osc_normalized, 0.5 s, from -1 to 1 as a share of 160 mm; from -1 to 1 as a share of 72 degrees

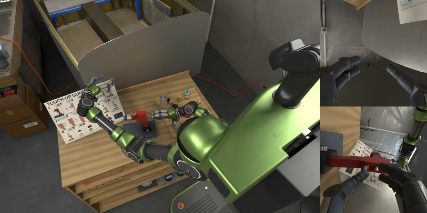R 551 124 1042, 40 91 0, -24 10 97, 18, tips 0 -18 145, 12 17 147, -12 17 147. L 792 285 1248, 42 -90 -11, 91 42 -4, 51, tips 0 34 145, 12 -33 146, -12 -34 146. Base. Camera -84 457 2066, 52 -32 -79, -53 -85 -1

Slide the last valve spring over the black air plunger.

[0.026, 0.062, 0.001, 0.000, 0.000, 0.000, 0.71, 0.000, 0.000, 0.000, 0.000, 0.000, 0.000, 0.000, 0.000, 0.000, 0.000, 0.000, 0.000, 0.000, 0.000, 0.000, 0.20, 0.000, 0.000, 0.000, 0.000, 0.000, 0.000, 0.000, 0.000, 0.000, 0.000, 0.000, 0.000]
